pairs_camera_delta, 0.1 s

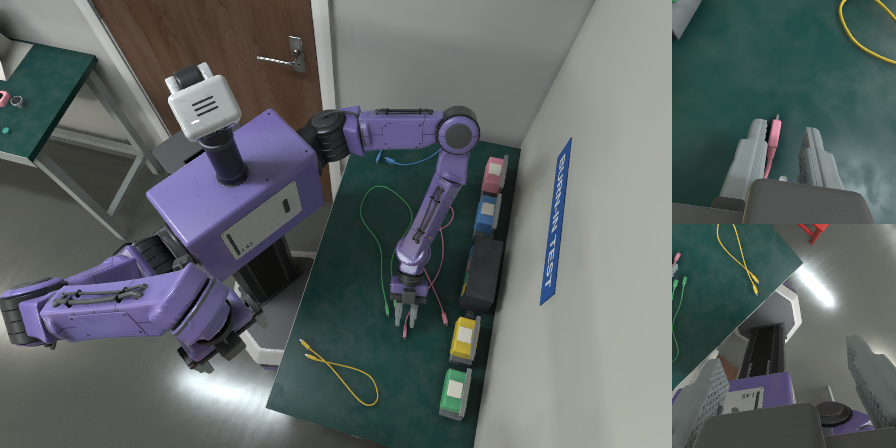R -160 182 755, 5 43 90, -76 60 -25, 94. L 189 265 1330, -6 93 36, -99 -10 10, 28. Base. Camera 1381, -5 -43 -90

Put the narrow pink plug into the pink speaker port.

R: position x=+0 y=+0 z=+0 | L: position x=+1 y=+4 z=+4 rotation rx=+0.0 ry=+0.2 rz=+0.5
